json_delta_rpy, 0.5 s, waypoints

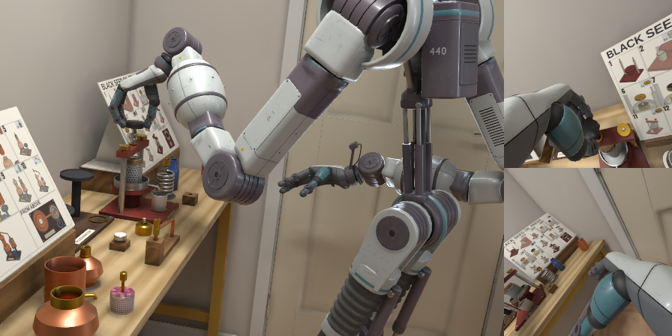R 390 -166 68, 37 83 -42, 87 -46 -16, 119, tips 21 -14 152, 30 130 154, 6 130 154. L 678 241 255, 0 0 -100, -70 -71 0, 44, tips 22 -25 153, 34 -89 155, 9 -89 155. Base. Camera -663 1419 634, 59 -76 -26, -77 -63 11

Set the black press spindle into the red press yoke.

{"right": {"position": {"x": 0.0, "y": 0.0, "z": 0.2}, "thumb": {"thumb_x": -0.1, "thumb_y": 0.1, "thumb_z": 0.0}, "index": {"index_x": 0.0, "index_y": -0.1, "index_z": 0.0}, "middle": {"middle_x": -0.1, "middle_y": -0.1, "middle_z": 0.0}}, "left": {"position": {"x": 0.0, "y": -0.9, "z": -10.4}, "rotation": {"roll": 0.0, "pitch": -0.1, "yaw": 0.0}, "grip": 0.24, "thumb": {"thumb_x": 1.0, "thumb_y": -17.9, "thumb_z": -3.2}, "index": {"index_x": -1.1, "index_y": 8.4, "index_z": -1.0}, "middle": {"middle_x": -0.2, "middle_y": 8.0, "middle_z": -2.3}}}
